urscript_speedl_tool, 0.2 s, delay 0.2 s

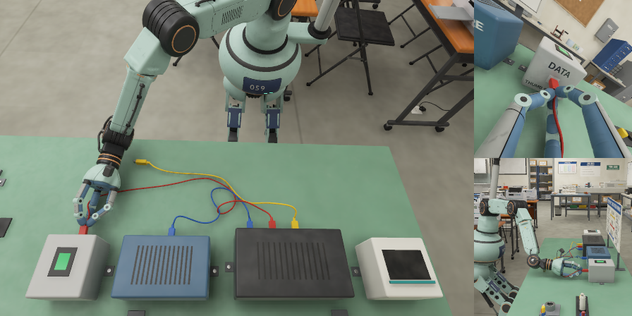R -343 668 212, -11 13 -99, -99 -3 11, 0, tips 0 -5 146, 10 6 146, -7 3 147. Base. Camera 713, 5 85 53, 100 -6 0

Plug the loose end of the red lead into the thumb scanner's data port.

speedl(in_tool([0.000, -0.001, -0.005, 0.00, 0.00, 0.00]), a=5)
rq_move(255)
set_thumb([0.000, -0.096, 0.031])
set_index([0.090, 0.054, 0.045])
set_middle([-0.096, 0.059, 0.045])
set_base([0.000, 0.000, 0.00])
